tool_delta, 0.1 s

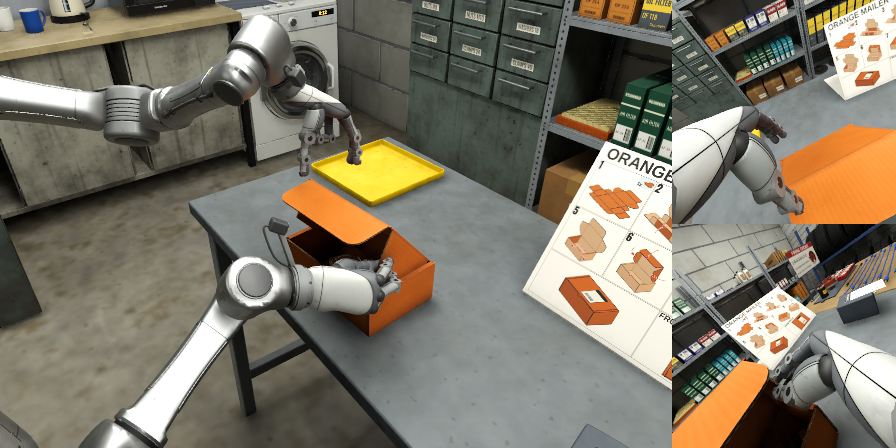R 62 537 684, 50 35 79, 85 0 -53, 0, tips 17 40 135, 27 55 136, 6 54 133, -11 46 60. L -21 434 859, 4 97 -22, -77 -11 -62, 90, tips 10 2 134, 26 -104 136, 7 -104 136, -11 -43 71. Base. Camera 667, -1 55 84, 100 3 0

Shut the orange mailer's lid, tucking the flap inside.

R500500500500500499501t502525490i494484493m499497498r500500500 L516497501492489513500t500500500i500500500m500501500r500500500 B500500500
